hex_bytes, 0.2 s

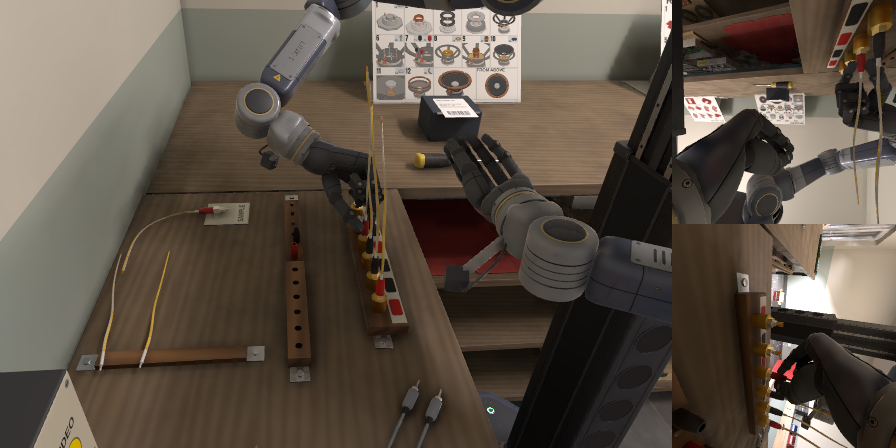R 58 429 649, 35 62 -70, 89 0 45, 0, tips 14 34 124, 17 56 125, 6 44 70, -9 40 62, -21 40 56. L 173 297 635, -46 -46 76, -39 -66 -64, 0, tips 15 -41 123, 22 -51 126, 4 -50 125, -12 -51 122, -27 -53 109. Base. Camera 493, 2 56 83, 100 -3 0

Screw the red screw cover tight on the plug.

80981A807BC880AAF9FF68008008008008008008008017EA8018007EA7FB7F77F1800800800800800800FFF800800800800800800800800800800800800800800800800800800
